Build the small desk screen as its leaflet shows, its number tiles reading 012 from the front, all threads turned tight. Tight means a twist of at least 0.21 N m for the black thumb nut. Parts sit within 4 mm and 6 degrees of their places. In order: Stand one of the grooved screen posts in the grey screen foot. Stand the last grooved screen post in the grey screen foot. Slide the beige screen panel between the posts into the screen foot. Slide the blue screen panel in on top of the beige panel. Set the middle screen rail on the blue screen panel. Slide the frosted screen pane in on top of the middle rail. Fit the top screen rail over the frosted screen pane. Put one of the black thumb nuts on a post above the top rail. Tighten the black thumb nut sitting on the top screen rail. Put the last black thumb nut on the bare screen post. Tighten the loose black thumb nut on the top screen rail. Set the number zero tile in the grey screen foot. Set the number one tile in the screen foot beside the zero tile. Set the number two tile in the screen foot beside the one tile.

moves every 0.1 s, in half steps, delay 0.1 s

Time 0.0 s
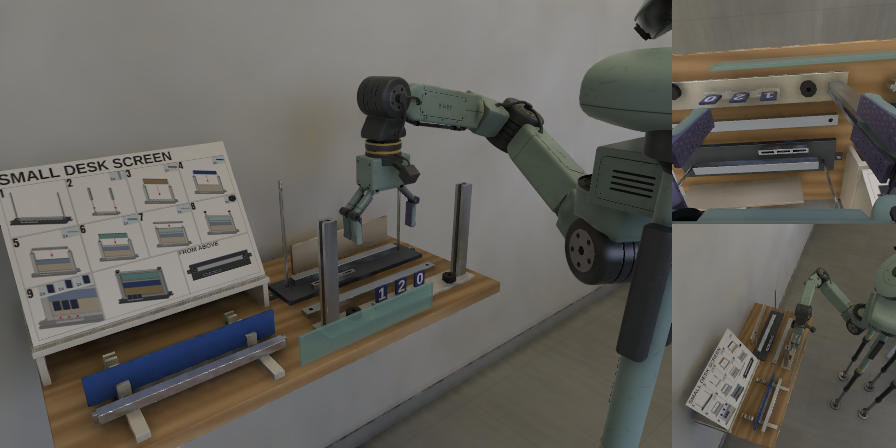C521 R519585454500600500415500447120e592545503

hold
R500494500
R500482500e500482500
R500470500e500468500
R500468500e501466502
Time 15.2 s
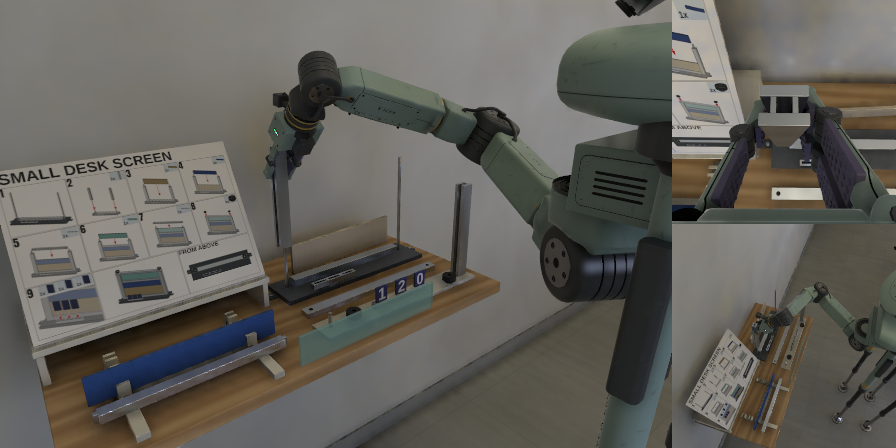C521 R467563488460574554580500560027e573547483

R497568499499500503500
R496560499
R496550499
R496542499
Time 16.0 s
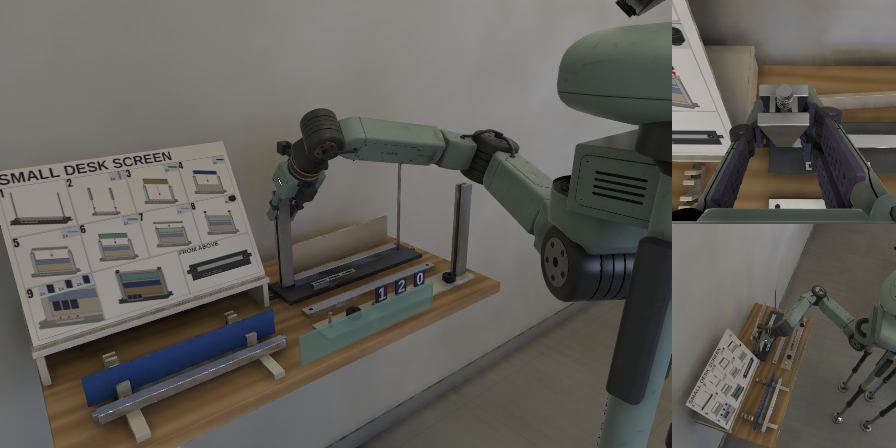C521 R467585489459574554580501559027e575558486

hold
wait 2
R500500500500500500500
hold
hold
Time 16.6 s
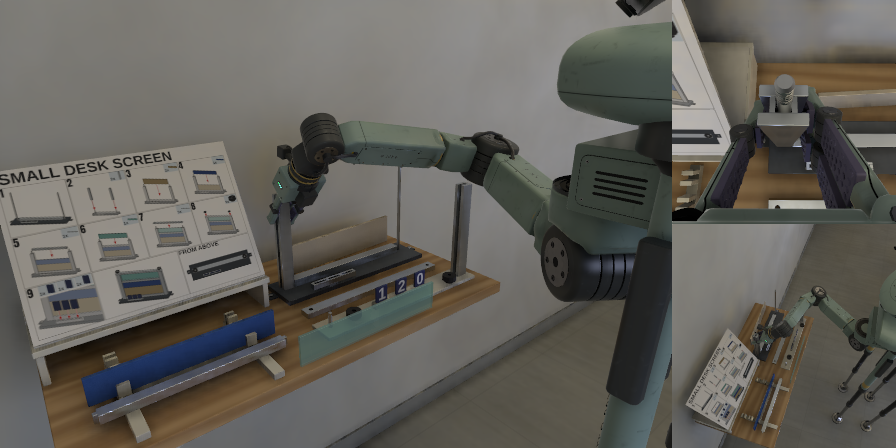C521 R467586489460574554580501559027e575559486

hold
R498500501500500500523
hold
R500500500
hold
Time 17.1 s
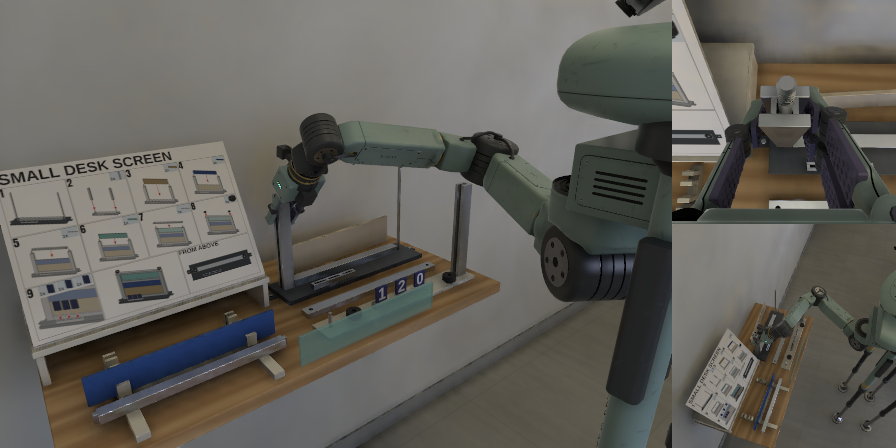C521 R467586489460574554580501559037e575559486

hold
hold
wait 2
R504494492
R508486485499500503500
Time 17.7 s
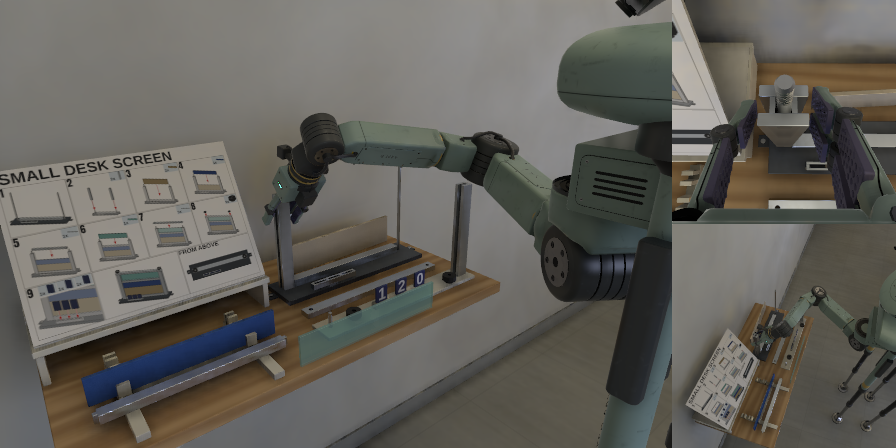C521 R467586489460574554580501559050e575559486

R518476471
R528466459
R542456450
R554450448500500500512
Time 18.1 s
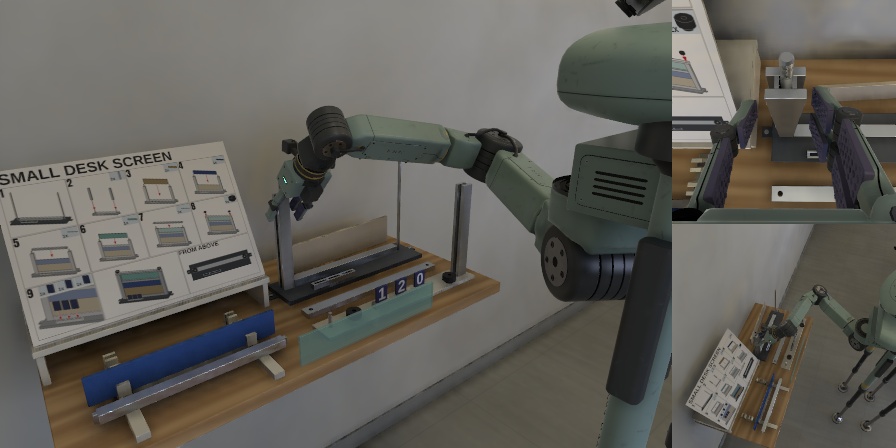C521 R471581483459574554580502559050e577556486

R566452459
R577456477499500498500
R587460496e579474491
R595464508e602470483
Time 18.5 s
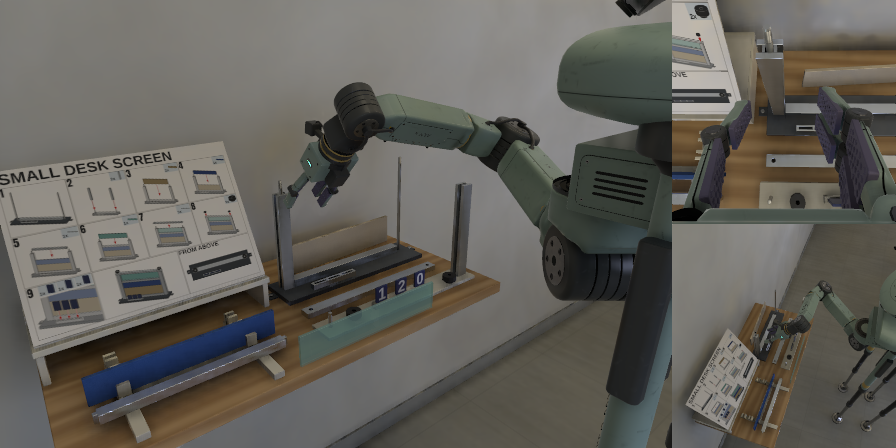C521 R484571475458573554580502560062e585551485

R604468514
R603474518499500498500
R605482524e609510472
R606486526e621506460
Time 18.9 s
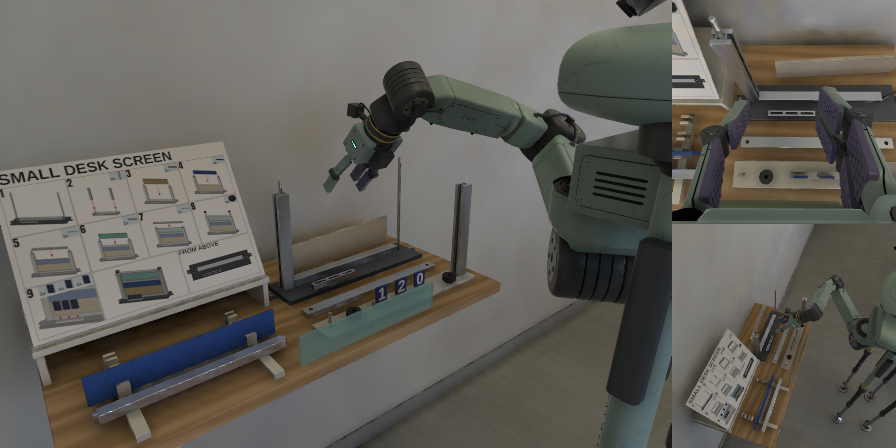C521 R505565477458573554580502560062e606550482

R606492528
R603500531499500498500
R604504533
R606502532
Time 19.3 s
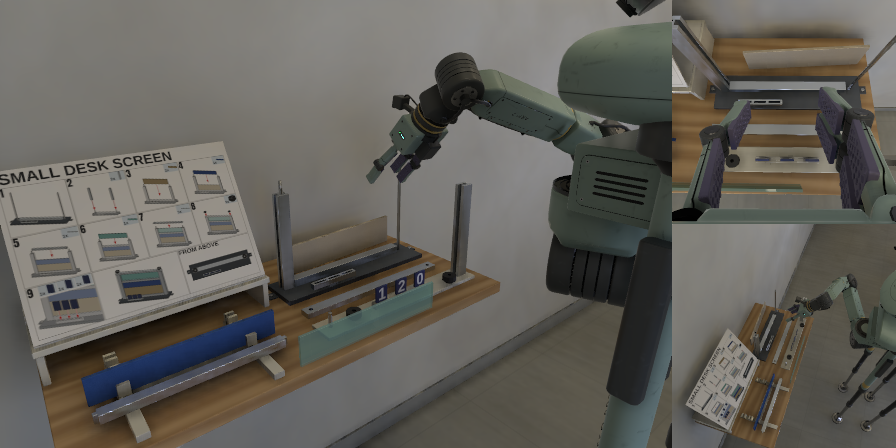C521 R526563483459574554580501560062e630555475

R607502532
R603502531499502498500
R603504531
R601502532e568536427
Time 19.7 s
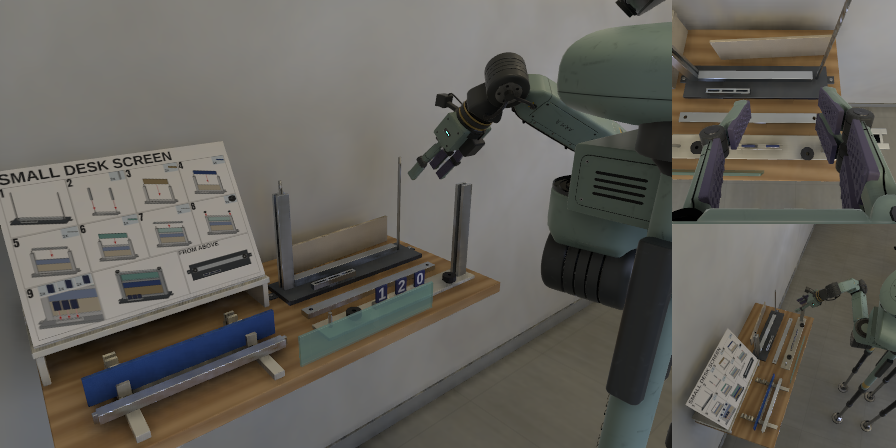C521 R548563490459574554580501560062e648568464

R592502529e561526429
R577502523e544522441
R553502514499500498500e525524466
R533500510e511514484
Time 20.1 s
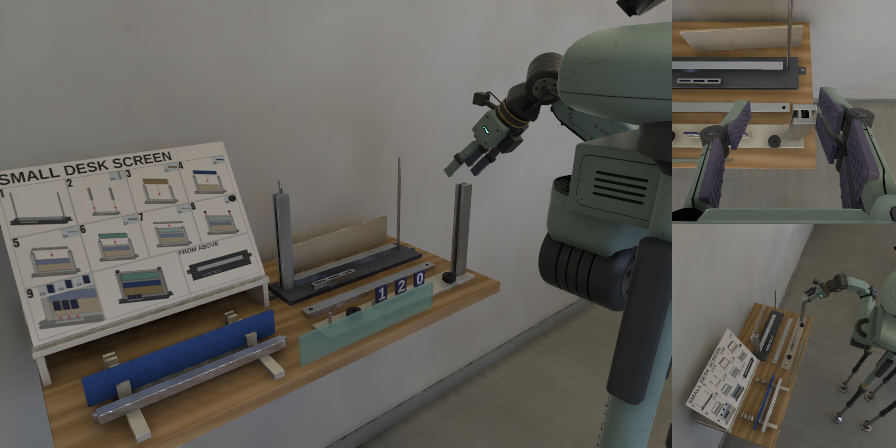C521 R567564496460574554580501559062e660576451

R516500505
R505500503
hold
hold
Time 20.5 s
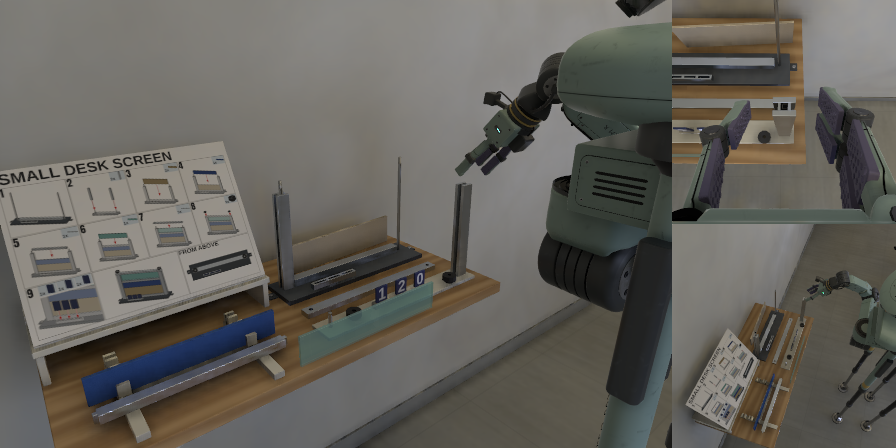C521 R571564497460574554580500559062e662578449

R497510503
R496522506502500499482
R491540511
R490556514
